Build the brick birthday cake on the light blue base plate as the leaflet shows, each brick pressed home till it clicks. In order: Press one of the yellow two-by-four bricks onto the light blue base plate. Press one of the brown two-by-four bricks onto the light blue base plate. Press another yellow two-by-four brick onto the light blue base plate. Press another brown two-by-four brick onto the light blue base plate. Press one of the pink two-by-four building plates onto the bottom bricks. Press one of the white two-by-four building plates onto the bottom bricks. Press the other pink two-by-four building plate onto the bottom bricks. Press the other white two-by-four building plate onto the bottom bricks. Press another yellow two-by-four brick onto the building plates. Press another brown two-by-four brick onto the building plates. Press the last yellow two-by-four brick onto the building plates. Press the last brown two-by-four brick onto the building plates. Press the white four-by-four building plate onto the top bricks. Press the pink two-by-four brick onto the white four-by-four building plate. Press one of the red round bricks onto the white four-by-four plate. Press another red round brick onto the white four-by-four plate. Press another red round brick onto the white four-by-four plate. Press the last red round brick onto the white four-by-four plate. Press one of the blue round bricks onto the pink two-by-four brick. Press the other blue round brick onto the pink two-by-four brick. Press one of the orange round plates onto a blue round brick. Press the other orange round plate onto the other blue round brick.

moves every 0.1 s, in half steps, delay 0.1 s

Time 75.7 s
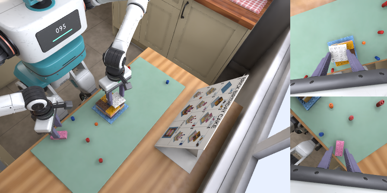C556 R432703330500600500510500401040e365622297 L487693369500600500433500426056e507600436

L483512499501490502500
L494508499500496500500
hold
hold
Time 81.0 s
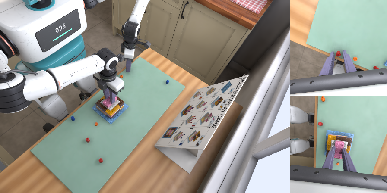C556 R484694369501600500579500439025e430610319 L503712432500600500492500400029e518622502

R499500498
hold
hold
R500500500498500501511 L500500500500500500470
hold
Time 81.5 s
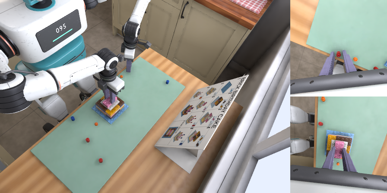C556 R484694369500600500579500439024e430610319 L503712432500600500492500400029e518622502

hold
hold
hold
hold
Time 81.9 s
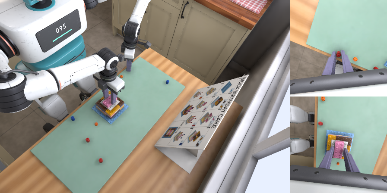C556 R484694369500600499579500439035e430610319 L503712432500600500492500400015e518622502

R500498500500502500500 L499498498
R500484493502506499500 L495484489500498500500
R500470481502510499500 L487468475
R497476454500520500500 L475452450500496500500
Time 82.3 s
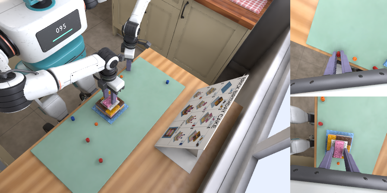C556 R484693368500600500578500437035e430609318 L503710431500600500493500400014e519621501

R495490429500532500494 L464444428500494500500
R496502417501536502500 L456444417500492500500
R495510415500536500500 L457446414498492501500e500450403
R495514418498534501500 L457450414499494503500e493456404
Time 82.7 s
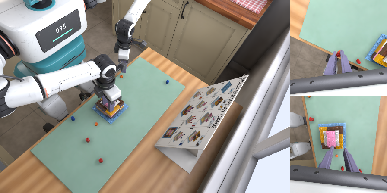C556 R483690352500600501561501420029e420609311 L494698415501600500498500400014e521610479

R495516418498534501500 L455452415498494501500
R496520417500534500500 L454456413498494501500
R496522417499536498500 L454460410500492500500
R495524418499536498500e473508484 L452468407500492500500
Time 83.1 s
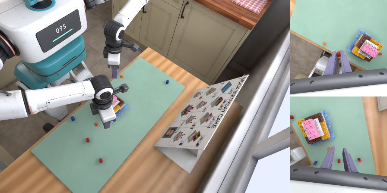C556 R482694334500600501537501407029e413613306 L484687396500600500503500400014e517603458

R493524419500534500500 L452476407498494501500
R496524419498534501500 L452494407498494501500
R497526421498534501500 L456518412498494501500
R497524428499532498500 L467544433497494499500
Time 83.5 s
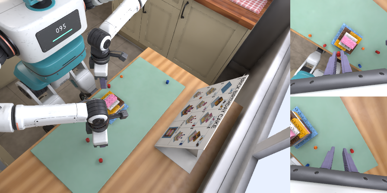C556 R481699318500600500515500401029e409615303 L475683377500600501508501400014e511602441

R496522438499526498500 L480558458497494499500
R497514459498518501500 L493550481
R499508479498510501500 L500530493
R500504493 L500514500
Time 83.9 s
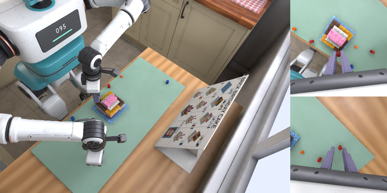C556 R480703305500600500494500400029e407618302 L470693367500600501512501401014e506607430

hold
L501500502500498500500
hold
hold
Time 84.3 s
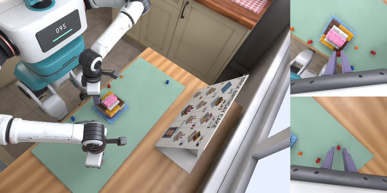C556 R480704304500600500493500400029e408619301 L470695367500600500512500401014e507608429

R500512500 L499510498
R500524500 L499518498500498500500
R500530500 L500520500
R500528500 L498516501
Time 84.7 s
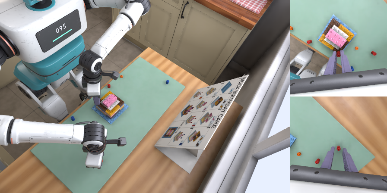C556 R480707304500600500493500400029e408621301 L470698367500600500513500401014e507609429

R500522500 L500516500
R502516499 L500516500
R502510499 L500508500
L500504500
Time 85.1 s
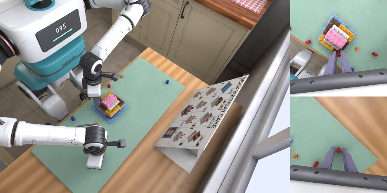C556 R480711304500600500493500400029e409622301 L470699367500600500513500401014e507610428

R500502500 L500502500
hold
hold
R499500498500500500470 L500502500500500500510
L500502500500500500509
